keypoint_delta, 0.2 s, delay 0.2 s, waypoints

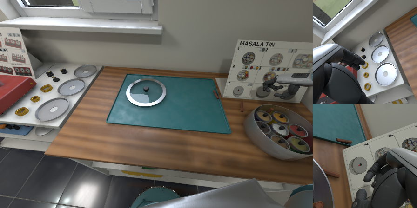R 539 380 376, 5 99 11, -62 -5 78, 8, tips 18 31 107, 18 64 108, 7 43 74. L -465 95 128, 0 100 0, 20 0 -98, 96, tips 15 12 123, 21 -106 124, 4 -106 125. Base. Head -11 50. Camera 493, 0 77 64, 100 0 0

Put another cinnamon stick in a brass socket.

R454537522494500492475500484t500499500i500500500m500501499 L500500500501499499501499499 B500500500
